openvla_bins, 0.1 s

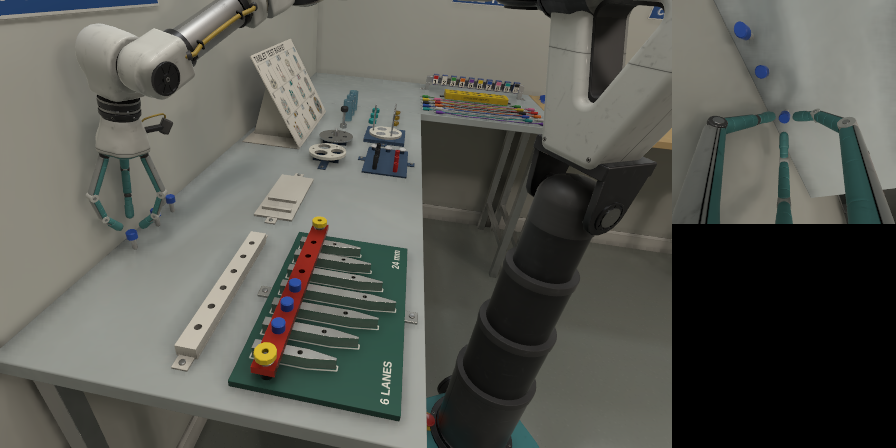R -383 -7 722, -21 81 55, 44 58 -69, 31, tips 0 -22 200, 19 11 199, -19 11 199. Base. Camera 473, 7 -84 -54

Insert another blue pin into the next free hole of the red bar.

127 133 131 128 128 128 45 128 128 128 128 128 128 128 128 128 128 128 128
